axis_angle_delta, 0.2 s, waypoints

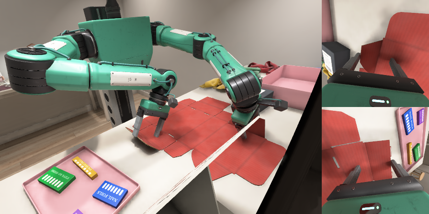R 513 -202 821, 0 -52 -86, -1 -86 52, 93. L 756 88 821, 1 51 -86, 0 -86 -51, 90. Base. Camera 940 -463 1184, -69 55 -46, 66 75 -9

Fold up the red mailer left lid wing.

right position: 0.0 0.1 -1.2; rotation: 0.97 0.24 -0.02 0.7; gripper: 8.8
left position: -0.1 -0.2 -1.1; rotation: -0.51 0.70 -0.50 1.0; gripper: 8.7
base: 0.0 0.0 0.0
